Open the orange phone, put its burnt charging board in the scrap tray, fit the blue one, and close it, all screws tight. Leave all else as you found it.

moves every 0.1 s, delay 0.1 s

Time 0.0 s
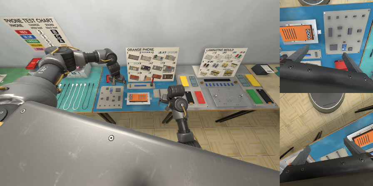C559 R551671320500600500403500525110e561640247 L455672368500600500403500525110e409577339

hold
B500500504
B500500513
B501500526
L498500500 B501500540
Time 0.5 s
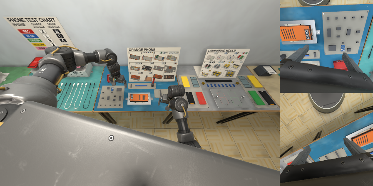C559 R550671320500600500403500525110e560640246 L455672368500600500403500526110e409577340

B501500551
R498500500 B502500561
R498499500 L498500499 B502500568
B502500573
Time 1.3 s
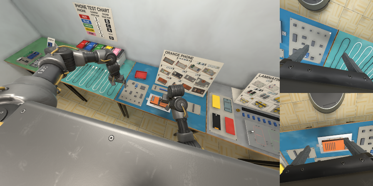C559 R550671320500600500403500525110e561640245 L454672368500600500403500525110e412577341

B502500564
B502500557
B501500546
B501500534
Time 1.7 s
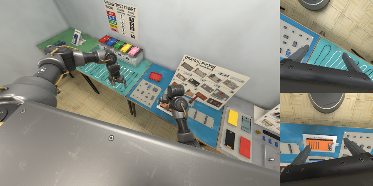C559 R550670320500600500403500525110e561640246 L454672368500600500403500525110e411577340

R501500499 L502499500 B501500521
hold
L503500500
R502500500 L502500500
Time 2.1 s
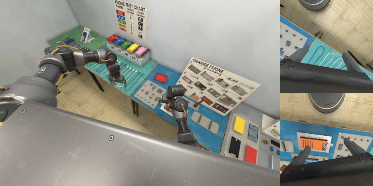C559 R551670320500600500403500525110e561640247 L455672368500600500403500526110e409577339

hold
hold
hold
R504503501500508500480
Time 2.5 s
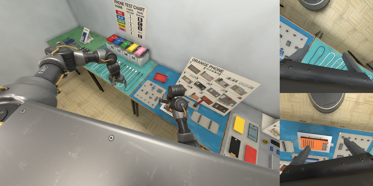C559 R551670320500600500403500525110e561640247 L455672368500600500403500525110e409577339

R510508502500518500500
R516513503500529500500
R519517504500538500500
R522520505500545500500
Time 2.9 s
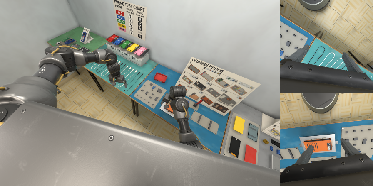C559 R555675321500600500416500554090e563640247 L455672368500600500403500525110e409577339

R523520505501547500500
R524521505501548500500
R525521505500548500500
R525521505500549500500
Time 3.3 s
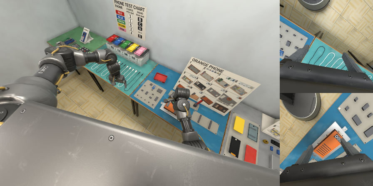C559 R565684323500600500470500595090e568640247 L455672368500600500403500525110e409577339

R524521505500548499500
R522519505500545499500
R519517505501540499500
R514513503501529500500
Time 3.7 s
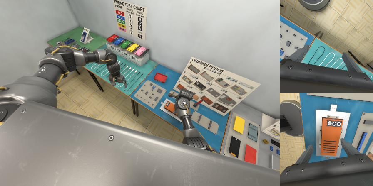C559 R575692326500600500537500593090e569639250 L455672368500600500403500525110e409577339

R510508501500520500500
R505503501500510499500
R502501501
hold
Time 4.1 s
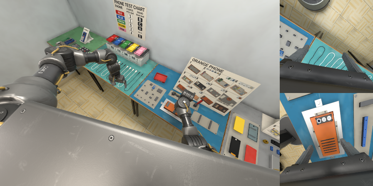C559 R578695326500600500559500581090e568639252 L455672368500600500403500525110e409577339

hold
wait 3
R499507501
R499514503500499501500
R498518504
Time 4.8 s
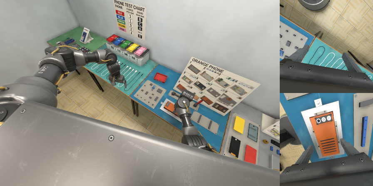C559 R578696327501600500559500581090e568638253 L455672368500600500403500525110e409577339

R498518503
R499515501
R500510500
hold
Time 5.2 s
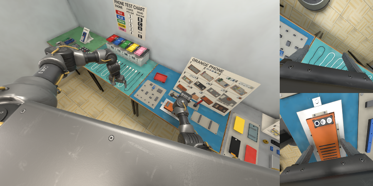C559 R578704328500600500558500581090e563638255 L455672368500600500403500525110e409577339

hold
hold
R500500499500500500475
hold
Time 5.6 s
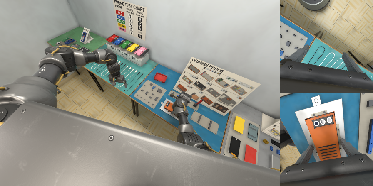C559 R578705328500600500558500581090e563638255 L455672368500600500403500525110e409577339

hold
hold
hold
hold
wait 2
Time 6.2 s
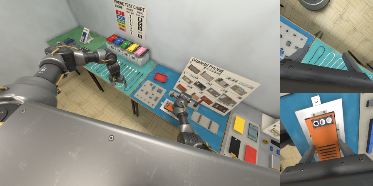C559 R578705328500600500558500581075e563638255 L455672368500600500403500525110e409577339

R500498500
R500496500
R500492500
R500491500
R500490500
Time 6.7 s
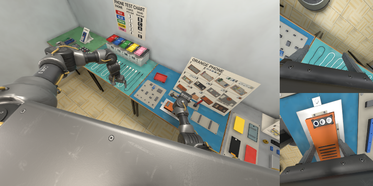C559 R578702328500600500558500581075e563638255 L455672368500600500403500525110e409577339

R500491500
R500494500
hold
hold
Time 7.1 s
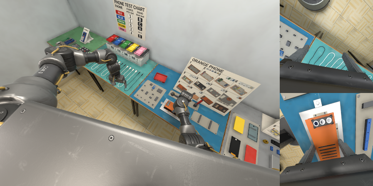C559 R578700328500600500558500581075e565638254 L455672368500600500403500525110e409577339

hold
R504498498
R509497496
R519498492
R528500488
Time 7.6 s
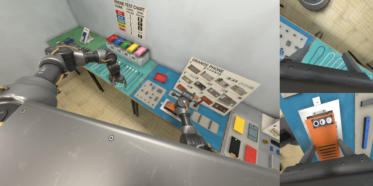C559 R580699327499600500558500581075e566638254 L455672368500600500403500525110e409577339

R539500483
R545500480
R548501479
R548501479
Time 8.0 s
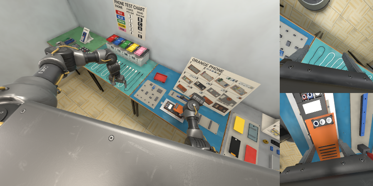C559 R597699319499600500558500581075e571639249 L455672368500600500403500525110e409577339

R549500479
R549500479
R548500479
R548500479
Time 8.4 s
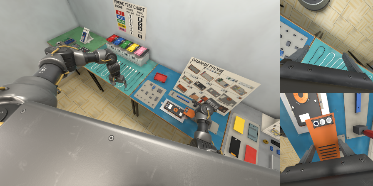C559 R618699311499600500558500581075e577640247 L455672368500600500403500525110e409577339

R546500480
R543501482500500499500
R534504485
R524509489
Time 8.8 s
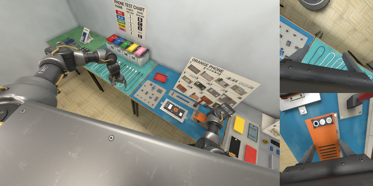C559 R636700303499600500558500581075e584638247 L455672368500600500403500525110e409577339

R514515494
R505519497
R500517499
R500511500
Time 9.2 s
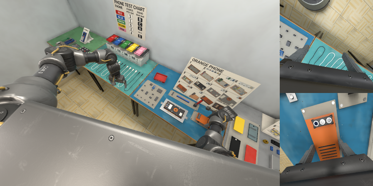C559 R641706300499600500558500581075e586637249 L455672368500600500403500525110e409577339

R500505501
hold
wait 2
R500500499500500500515
hold
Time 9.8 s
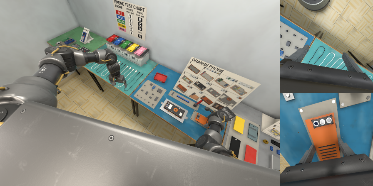C559 R641709301500600500558500581075e586637250 L455672368500600500403500525110e409577339

hold
hold
R500495500
R500486500
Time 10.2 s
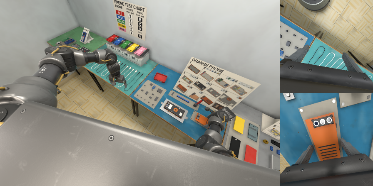C559 R641709300500600500558500581090e586637250 L455672368500600500403500525110e409577339

R500480504500499500500
R500479511500497500500
R499480522500493500500
R498482533500489500500
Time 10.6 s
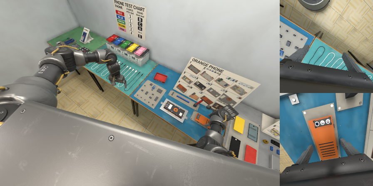C559 R641701302500600500556500583090e587637249 L455672368500600500403500525110e409577339

R498483542500485500500
R498481548500483500500
R497481548500484500500
R494483544500486500500
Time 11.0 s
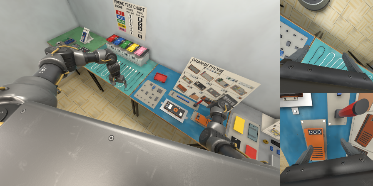C559 R640694319500600500539500592090e592631260 L455672368500600500403500525110e409577339

R488487538500489500500
R480492529500493500500
R476496521
R479499513
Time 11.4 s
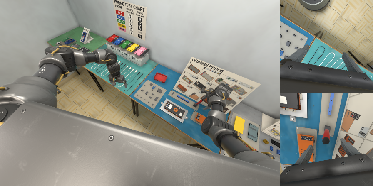C559 R635688335500600499523500597090e593624271 L455672368500600500403500525110e409577339

R486500508
R494500503
hold
hold
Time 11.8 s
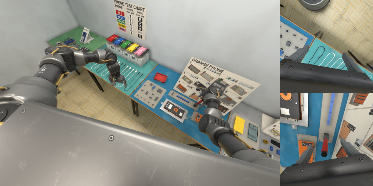C559 R629688339501600500523500597090e590623273 L455672368500600500403500525110e409577339

hold
hold
hold
hold
R500506499501500500460
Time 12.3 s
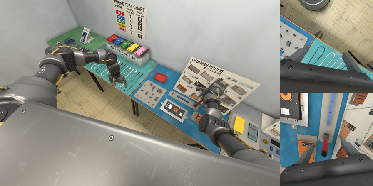C559 R629688339500600500523500597090e590623273 L455672368500600500403500525110e409577339

R500513498502500500460
R499517498502500500460
R499517499503500500460
R500515499502500500470
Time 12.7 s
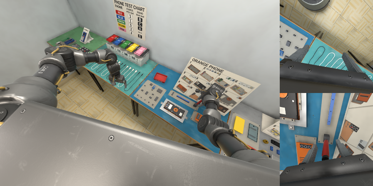C559 R629693338500600502523498597054e589624273 L455672368500600500403500525110e409577339

R500511499
hold
R500501500
hold
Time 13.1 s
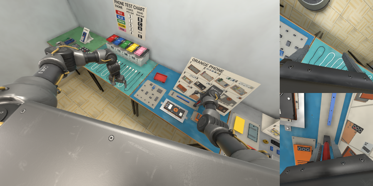C559 R629697338500600503523497597032e589624273 L455672368500600500403500525110e409577339

R500500500500500500469
hold
hold
hold
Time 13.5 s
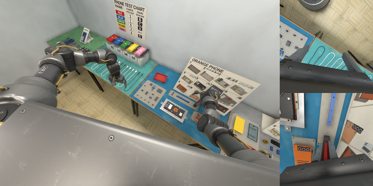C559 R629697338500600503523497597016e589624273 L455672368500600500403500525110e409577339

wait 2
R500492500
R500484499
R500477498
R499475498
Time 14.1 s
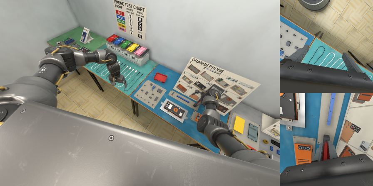C559 R629694338500600504523496597016e588625272 L455672368500600500403500525110e409577339

R500477499
R500483499
R500491500
hold
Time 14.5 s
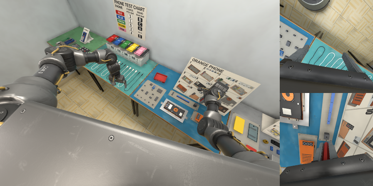C559 R629685338500600504523496597016e589626270 L455672368500600500403500525110e409577339

R500500500
hold
B499500500
B490500498
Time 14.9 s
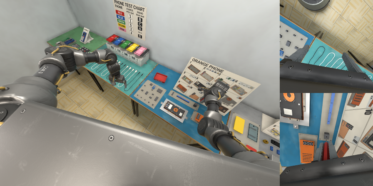C559 R629684338500600503523497597016e589626270 L455672368500600500403500525110e409577339

B476500495
B464500492
B461500491
B468500492
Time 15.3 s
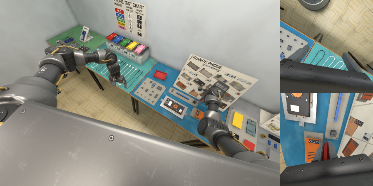C560 R629685337500600503523497597016e589626271 L455672367500600499403500525110e409576339

B483500495
hold
hold
hold
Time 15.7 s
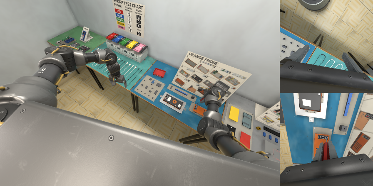C559 R629684338500600504523496597016e589626271 L455671369500600500403500526110e409577340

hold
hold
R500497496501500500500
hold
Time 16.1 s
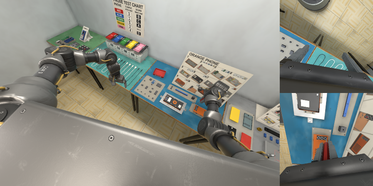C559 R629684338500600504523496597016e589626272 L455671369500600500403500525110e409577340

hold
hold
R499499499
R496498499500503500500
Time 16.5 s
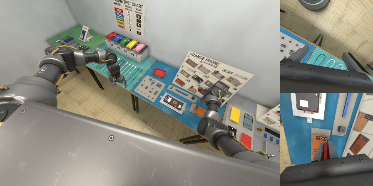C560 R629685337500600503523497597016e589626269 L455672368500600500403500525110e409577338

R490499503500508500500
R480501509500516500500
R469503515499524501500
R462502518498530501500
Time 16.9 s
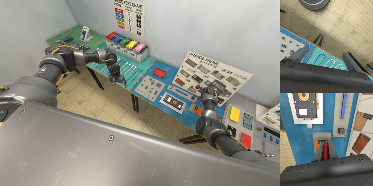C559 R623685340500600503539497592016e587626272 L455672368500600500403500525110e409577339

R459501518498532500500
R461501516499531500500
R468501513499525500500
R478503509499517501500
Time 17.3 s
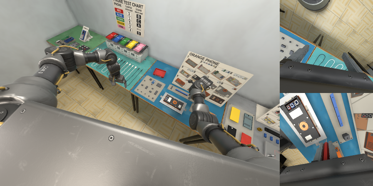C559 R607685347500600501575499566016e579623279 L455672368500600500403500525110e409577339

R488506506499510501500
R495507502500505500500
hold
hold
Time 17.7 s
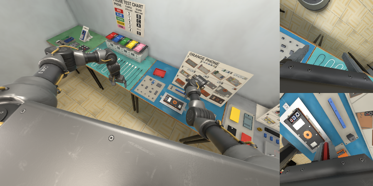C559 R602688349500600500583500555016e574620283 L455672368500600500403500525110e409577339

R500499500
hold
hold
hold
hold
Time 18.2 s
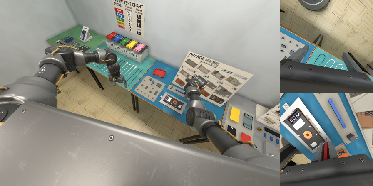C559 R602688349500600500583500555016e574620283 L455672368500600500403500525110e409577339

hold
hold
R497501499500510500500
R493502499500519500500
R487503499500523500500
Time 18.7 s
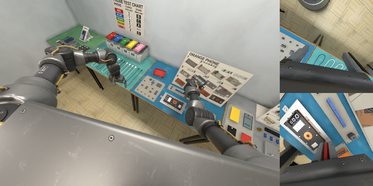C559 R601688349500600500588500547016e573620283 L455672368500600500403500525110e409577339

R483503498500523500500
R481503497500523500500
R482502497499523500500
R486502498499524500500
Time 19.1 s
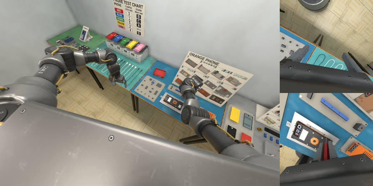C559 R595689348500600501599500515016e568619284 L455672368500600500403500525110e409577339

R490502499500523500500
R495503500500519500500
R498503500500515500500
R500504500500509500500
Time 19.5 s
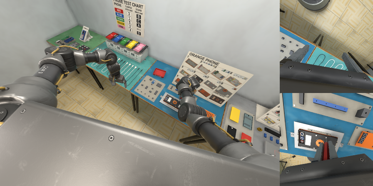C559 R591690348500600500599500484016e564617287 L455672368500600500403500525110e409577339

R500504499
R500503499
hold
hold
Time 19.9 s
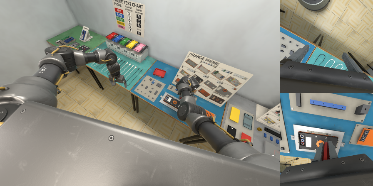C559 R591691348500600501598500479016e563616288 L455672368500600500403500525110e409577339

hold
hold
hold
hold
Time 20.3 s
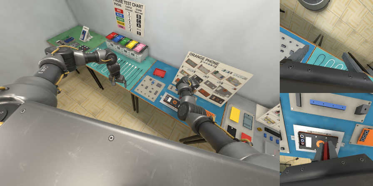C559 R591691348500600500598500479016e563616288 L455672368500600500403500525110e409577339

hold
R501502499500477500500e505509491
R501502500500455500500
R501502500500445500500
R501502500500445500500
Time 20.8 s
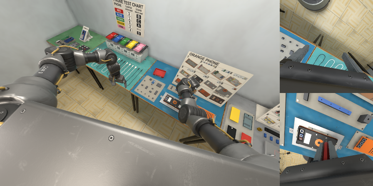C559 R591691348500600500600500510016e565619285 L455672368500600500403500525110e409577339

R500502500500444499500
R500502500500444499500
R500502500500444499500
R500502500500444500500
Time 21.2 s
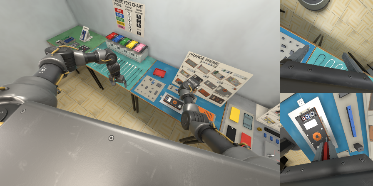C559 R591691349500600500563500578016e569624279 L455672368500600500403500525110e409577339

R500502500500443500500
R500502500500444500500
R500502500500444500500
R500502500500444499500
